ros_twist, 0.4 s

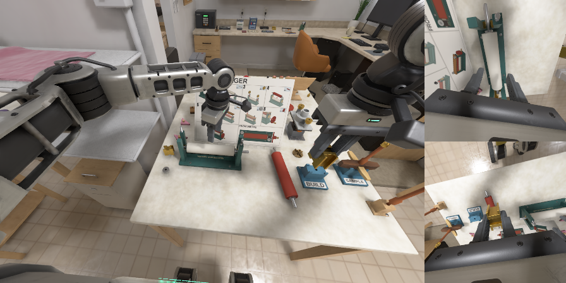R 324 -218 298, 0 0 -100, 1 100 0, 25. L 487 23 175, 1 4 -100, -93 37 1, 50. Base. Head 4 48. Camera 119 5 540, 67 5 -74, 7 -100 0

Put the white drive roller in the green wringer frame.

right_twist: {linear: {x: 0.177, y: 0.149, z: -0.084}, angular: {x: 0.00, y: 0.01, z: -0.02}}
right_gripper: {position: 0.014}
left_twist: {linear: {x: -0.062, y: 0.133, z: 0.000}, angular: {x: 0.14, y: 0.02, z: -1.45}}
left_gripper: {position: 0.050}
cmd_vel: {linear: {x: 0.000, y: 0.000}, angular: {z: 0.000}}
head: {pan: 0.00, tilt: 0.00}
